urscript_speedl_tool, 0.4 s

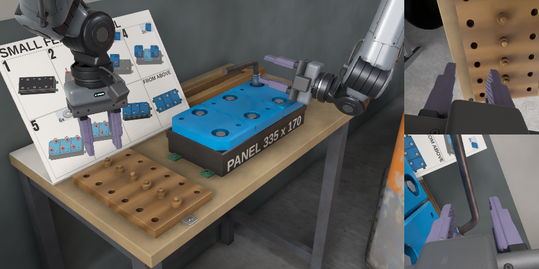R 152 375 997, -86 -13 50, 22 -97 12, 44. L -187 399 693, 0 100 0, 89 0 46, 40. Base. Camera 511, -1 48 88, 100 1 0

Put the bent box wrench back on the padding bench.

speedl(in_tool([0.009, -0.004, 0.115, 0.06, -0.04, -0.06]), a=5) # right
rq_move(244) # right
speedl(in_tool([0.000, 0.000, 0.000, 0.00, 0.00, 0.00]), a=5) # left
rq_move(147) # left
set_base([0.000, 0.000, 0.000])
